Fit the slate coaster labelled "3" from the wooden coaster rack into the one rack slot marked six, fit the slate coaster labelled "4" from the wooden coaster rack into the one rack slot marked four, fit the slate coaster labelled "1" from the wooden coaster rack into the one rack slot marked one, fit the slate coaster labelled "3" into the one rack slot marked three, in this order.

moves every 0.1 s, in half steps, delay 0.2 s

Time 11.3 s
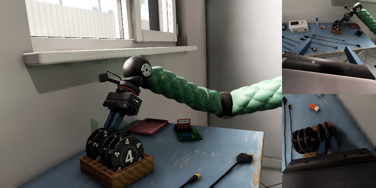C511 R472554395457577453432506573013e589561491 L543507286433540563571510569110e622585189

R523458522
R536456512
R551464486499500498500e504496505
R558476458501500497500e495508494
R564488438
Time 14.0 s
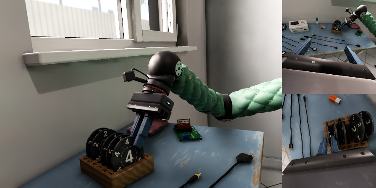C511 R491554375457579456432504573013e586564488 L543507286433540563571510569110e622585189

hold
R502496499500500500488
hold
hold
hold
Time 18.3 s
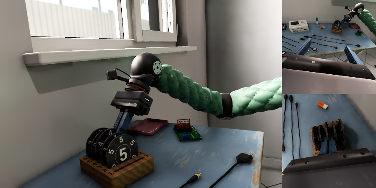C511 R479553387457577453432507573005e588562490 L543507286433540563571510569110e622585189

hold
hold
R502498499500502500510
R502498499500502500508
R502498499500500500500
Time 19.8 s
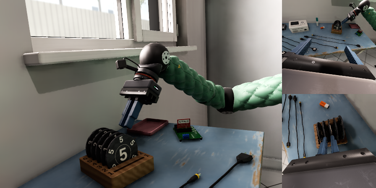C511 R487545390458578453432507573013e592557495 L543507286433540563571510569110e622585189

R499510487
R499506494
R501500497
hold
hold
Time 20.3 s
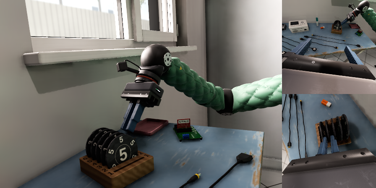C511 R487548388458578453432508573013e591558494 L543507286433540563571510569110e622585189

hold
R497502493501500502500
R492508488
R490516483503500503500
R489522481
R490520483503500503500
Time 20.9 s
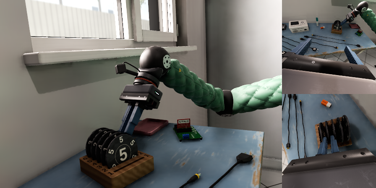C511 R485550385457578454432506573013e589560492 L543507286433540563571510569110e622585189

R495514489503500503500
R499504494
R503500497
hold
R502498499501500502488
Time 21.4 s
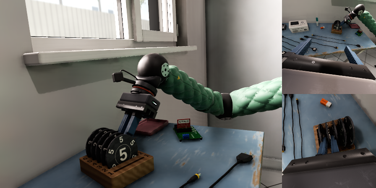C511 R483554383456578455432503573013e588562490 L543507286433540563571510569110e622585189

hold
hold
hold
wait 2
R502486499e490510487
R502476499
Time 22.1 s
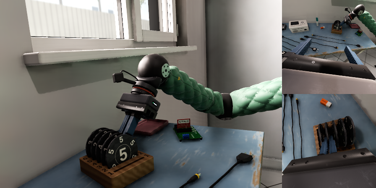C511 R483554383456578456432503573005e588562490 L543507286433540563571510569110e622585189

R502458499
R502440499
R503422501
R503412501
R505410496
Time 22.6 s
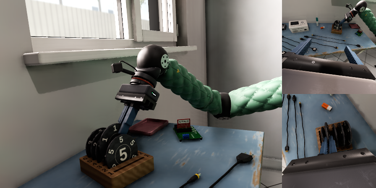C511 R483546383456578456432503573005e585561488 L543507286433540563571510569110e622585189

R510418489497498499500
R527452472497498497500
R540494458496500495500
R531536466
R517562484499500498500
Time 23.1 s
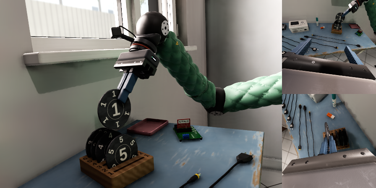C511 R486527380457578454431505573005e577554484 L543507286433540563571510569110e622585189

R510568493
R506558495e517532499
R505538496
R503520497
R504508498
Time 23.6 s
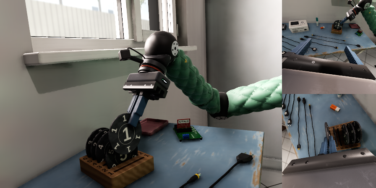C511 R490543375458578454432507573005e583562486 L543507286433540563571510569110e622585189

hold
hold
hold
R502498499
R502502499
R502506499
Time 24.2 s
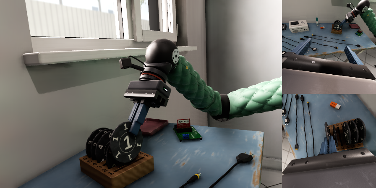C511 R490545375458578454432507573005e583562486 L543507286433540563571510569110e622585189

R504506498
R504506498
R504506498
R504508498
R504508498
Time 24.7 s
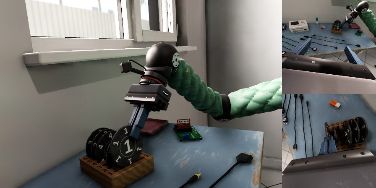C511 R490548375458578454432507573005e584563486 L543507286433540563571510569110e622585189

R502508499
R502508499
R504506498
R504506498500500500500
R502506499
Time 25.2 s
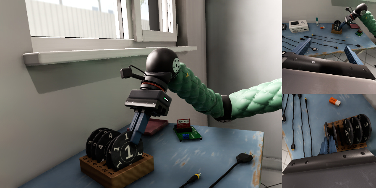C511 R491551375458578454432507573005e586564487 L543507286433540563571510569110e622585189

R502508499
R504508498
R504504498
hold
hold
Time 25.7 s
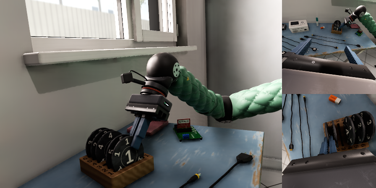C511 R491554375458578454432507573005e587565487 L543507286433540563571510569110e622585189

R502498499499500498510
R502498499499500498508
hold
hold
R505492502
R509486505
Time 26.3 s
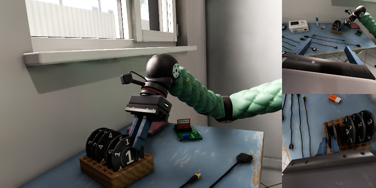C511 R491554375459578453432507573013e587565487 L543507286433540563571510569110e622585189

R514474511
R522460521
R514456535
R491464548
R468476560499500503500
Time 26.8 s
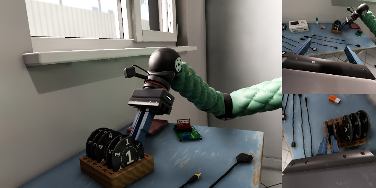C511 R494548379459578454432507573013e589560492 L543507286433540563571510569110e622585189

R449488567
R445494564
R449494558499500503500
R463498541
R476504520
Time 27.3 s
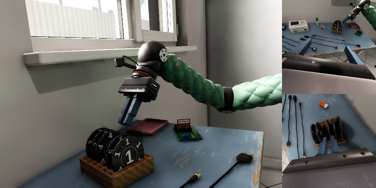C511 R483545394458578453432507573013e592556495 L543507286433540563571510569110e622585189

R485508505
R491508495
R497504493
R500500496
R502498499
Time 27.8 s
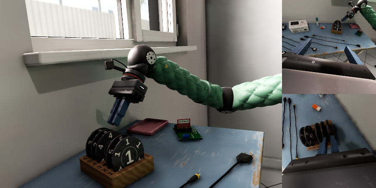C511 R476547400458577452431507573013e591557495 L543507286433540563571510569110e622585189

hold
hold
R498502495
R491510491501502502500
R487518486
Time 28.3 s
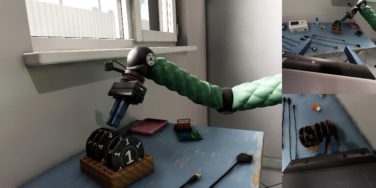C511 R475548399457577453432507573013e591557494 L543507286433540563571510569110e622585189

R487524482502500504500
R492520482504500505500e486526478
R494512487
R498504495
R501498497
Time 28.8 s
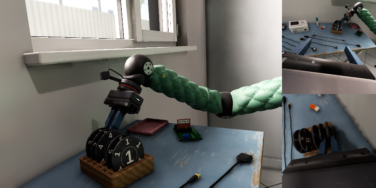C511 R472554395455577454432504573013e589561491 L543507286433540563571510569110e622585189

hold
R504496498501500502488
hold
hold
hold
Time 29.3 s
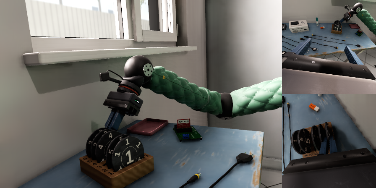C511 R472554395455577455432503573005e588562490 L543507286433540563571510569110e622585189

hold
R502496499
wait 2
R502488499
R502474499
R502452499500500500500
R502434499
R501416502
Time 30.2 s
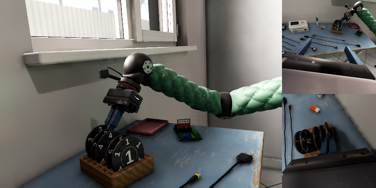C511 R472551395455577455432503573005e588561490 L543507286433540563571510569110e622585189

R502406499500498500500
R512408488
R524424476499500498500
R541456460497500497500
R551494448496500495500
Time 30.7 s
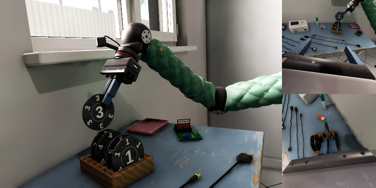C511 R474527393456577454431504573005e579553486 L543507286433540563571510569110e622585189

R542534457
R524562476e516536497
R514572487
R506562495
R505542496
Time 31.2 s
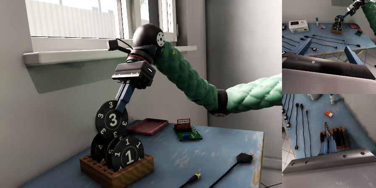C511 R482538384458577453432507573005e582558487 L543507286433540563571510569110e622585189

R504524498502500499500
R504510498
R502500499500500500500
hold
hold
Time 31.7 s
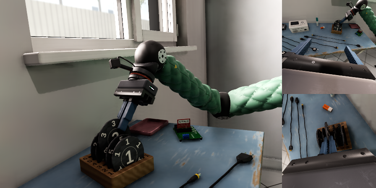C511 R483545383458578453432507573005e585561488 L543507286433540563571510569110e622585189

hold
R502498499
R503500501
R504504500
R504506498
R502508499
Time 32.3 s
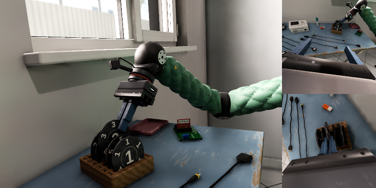C511 R483546384458578453432507573005e585561488 L543507286433540563571510569110e622585189

R502508499
R504506498
R504506498
R504508498
R502508499
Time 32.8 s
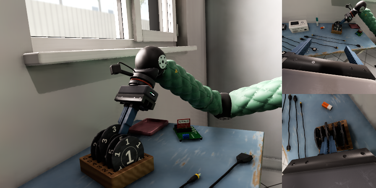C511 R483549384458578453432507573005e586561489 L543507286433540563571510569110e622585189

R502506499
R502506499
R502508499
R502508499
R502508499
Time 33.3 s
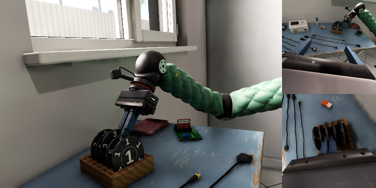C511 R483552383458578453432507573005e587563489 L543507286433540563571510569110e622585189

R502504499
hold
hold
R502498499500500500510
R502498499500500500508
hold
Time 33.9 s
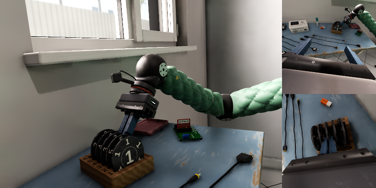C511 R483554383458578453432507573005e588563489 L543507286433540563571510569110e622585189

hold
R504492500
R509486505
R514474511
R522462519
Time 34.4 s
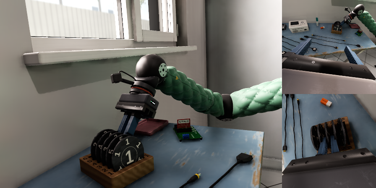C511 R483554384458578453432507573013e588563490 L543507286433540563571510569110e622585189

R527452525
R531444530
R534440531
R536438532
R536440532
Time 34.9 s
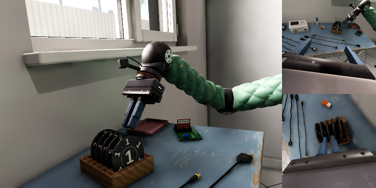C511 R489544389458578453432507573013e592556495 L543507286433540563571510569110e622585189

R530446528e511480515
R524458520e505490506
R516472510
R509484505
R505492502
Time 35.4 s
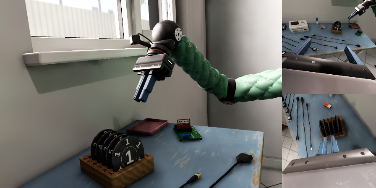C511 R497529398458578453432507573013e597547502 L543507286433540563571510569110e622585189

hold
hold
hold
R504496498
hold
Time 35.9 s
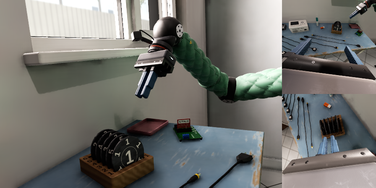C511 R498528398458578453432507573013e598547502 L543507286433540563571510569110e622585189

hold
hold
hold
hold
hold
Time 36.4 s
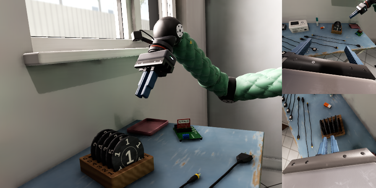C511 R498528398458578453432507573013e598547502 L543507286433540563571510569110e622585189

done
